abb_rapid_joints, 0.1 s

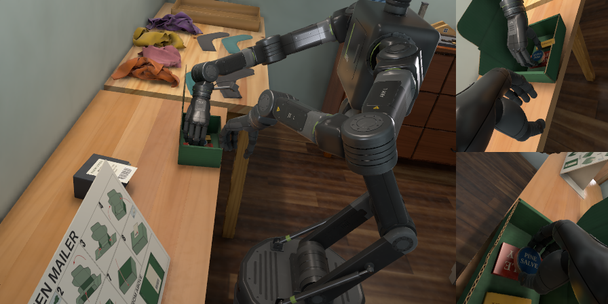R joints 56 16 -71 66 86 -59 -54, 482 20 845, 0 0 -100, -2 100 0, 43, tips 15 18 124, 21 77 125, 4 77 125, -12 70 122, -28 72 109. L joints 66 69 -89 129 55 -44 24, 357 189 937, 0 0 -100, -71 71 0, 38, tips 15 -20 124, 21 -73 125, 4 -74 125, -13 -74 122, -27 -75 109. Torso joints 374. Base. Camera 413 1236 1580, -2 -85 -53, -99 -6 13
T_ROB_R: MoveAbsJ [56.4,15.6,-71.3,66.4,86.1,-59.4,-53.7], vmax, fine, tool0;
T_ROB_R: g_MoveTo 43.4;
T_ROB_R: Set_thumb [15.0,18.2,124.4];
T_ROB_R: Set_index [20.7,76.5,125.4];
T_ROB_R: Set_middle [4.3,76.6,125.3];
T_ROB_R: Set_ring [-12.2,70.5,121.8];
T_ROB_R: Set_little [-27.5,72.0,109.2];
T_ROB_L: MoveAbsJ [65.7,69.2,-89.0,128.6,54.6,-43.5,23.9], vmax, fine, tool0;
T_ROB_L: g_MoveTo 38.2;
T_ROB_L: Set_thumb [15.0,-20.2,124.3];
T_ROB_L: Set_index [21.2,-73.0,125.3];
T_ROB_L: Set_middle [3.8,-73.8,125.3];
T_ROB_L: Set_ring [-12.5,-74.1,121.6];
T_ROB_L: Set_little [-27.0,-75.4,109.5];
Set_torso [374.1];
Set_base [0.0,0.0,0.0];

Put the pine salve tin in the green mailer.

T_ROB_R: MoveAbsJ [56.0,15.2,-72.6,64.8,86.9,-57.7,-55.2], vmax, fine, tool0;
T_ROB_R: g_MoveTo 28.2;
T_ROB_R: Set_thumb [17.0,46.2,117.4];
T_ROB_R: Set_index [19.8,57.7,121.5];
T_ROB_R: Set_middle [5.1,67.7,123.3];
T_ROB_R: Set_ring [-12.2,70.4,121.8];
T_ROB_R: Set_little [-27.6,71.8,109.2];
T_ROB_L: MoveAbsJ [65.7,69.1,-89.1,128.5,54.6,-43.5,23.9], vmax, fine, tool0;
T_ROB_L: g_MoveTo 38.3;
T_ROB_L: Set_thumb [15.1,-19.9,124.4];
T_ROB_L: Set_index [21.2,-72.9,125.3];
T_ROB_L: Set_middle [3.5,-74.1,125.4];
T_ROB_L: Set_little [-27.0,-75.9,109.4];
